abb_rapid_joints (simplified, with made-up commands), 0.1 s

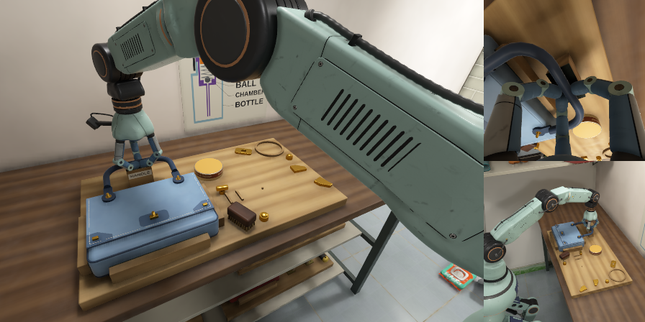R joints -23 52 49 -3 71 80, 587 258 87, -4 0 -100, 55 -84 -2, 10, tips 0 -13 130, 17 8 132, -7 0 131. Torso joints 201. Base. Camera 12 278 462, 73 -40 -56, -45 -89 4
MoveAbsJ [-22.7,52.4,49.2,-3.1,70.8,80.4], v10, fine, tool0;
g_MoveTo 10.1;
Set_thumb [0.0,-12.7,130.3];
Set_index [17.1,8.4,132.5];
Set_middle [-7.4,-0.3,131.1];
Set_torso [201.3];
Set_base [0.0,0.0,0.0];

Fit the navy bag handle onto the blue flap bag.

MoveAbsJ [-22.7,52.5,49.0,-3.1,70.8,80.4], v10, fine, tool0;
g_MoveTo 15.5;
Set_thumb [0.0,-17.2,130.2];
Set_index [20.1,9.9,132.5];
Set_middle [-10.9,2.3,131.0];
